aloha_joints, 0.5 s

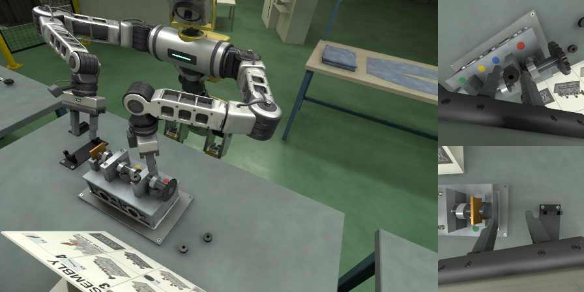R joints 106 46 -104 120 -104 71 66, 457 -139 184, 42 8 -91, 20 -98 0, 49. L joints 90 31 -82 97 -89 98 -158, 448 109 182, 0 0 -100, 70 71 0, 36. Torso joints 416. Base. Camera 788 447 681, -68 -27 -68, -44 89 9
[1.564, 0.550, -1.429, 1.700, -1.554, 1.712, -2.766, 0.32, 1.852, 0.801, -1.812, 2.093, -1.819, 1.243, 1.145, 0.45, 0.416, 0.000, 0.000, 0.000]

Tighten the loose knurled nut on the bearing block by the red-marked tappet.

[1.573, 0.554, -1.445, 1.701, -1.545, 1.694, -2.410, 0.32, 1.849, 0.802, -1.814, 2.094, -1.825, 1.240, 1.148, 0.45, 0.418, 0.000, 0.000, 0.000]
